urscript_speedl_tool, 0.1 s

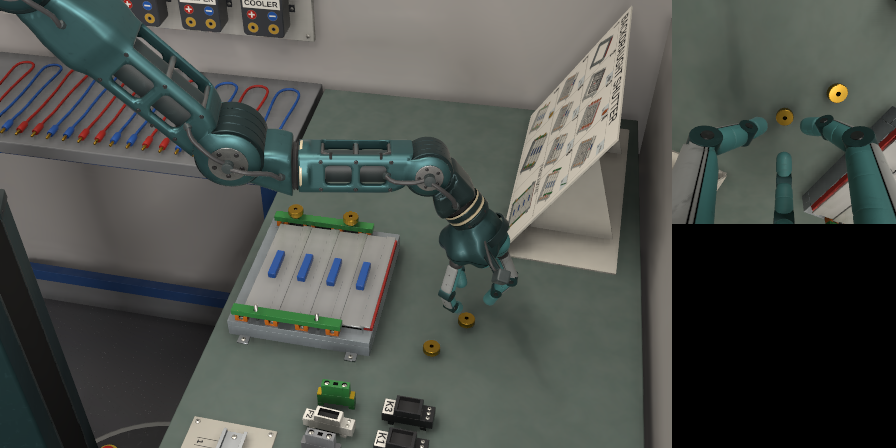R 165 954 926, 0 100 0, -97 0 23, 42, tips 0 -29 152, 25 14 152, -26 15 152. Base. Camera 1022, -2 66 75, 100 4 0

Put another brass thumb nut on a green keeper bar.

speedl(in_tool([0.008, -0.001, 0.086, 0.00, 0.00, 0.00]), a=5)
rq_move(190)
set_thumb([0.000, 0.052, -0.020])
set_index([-0.062, -0.033, -0.025])
set_middle([0.064, -0.034, -0.026])
set_base([0.000, 0.000, 0.00])
